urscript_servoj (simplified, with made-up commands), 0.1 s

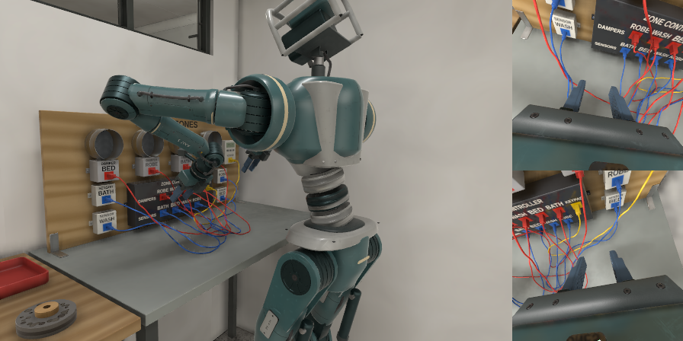R joints 109 51 -119 125 -123 58 -105, 482 -172 1023, 56 11 -82, 19 -98 0, 44. L joints 101 46 -131 138 -155 81 -60, 413 203 962, 69 12 -72, 18 -98 0, 44. Torso joints 452. Base. Camera -494 762 1188, 70 -70 -13, -71 -71 2
right: servoj([1.8985, 0.8816, -2.0701, 2.1733, -2.1490, 1.0169, -1.8290])
right: rq_move(153)
left: servoj([1.7542, 0.7971, -2.2931, 2.4141, -2.6995, 1.4052, -1.0495])
left: rq_move(153)
set_torso([0.452])
set_base([0.000, 0.000, 0.0000])

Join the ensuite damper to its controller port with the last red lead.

halt
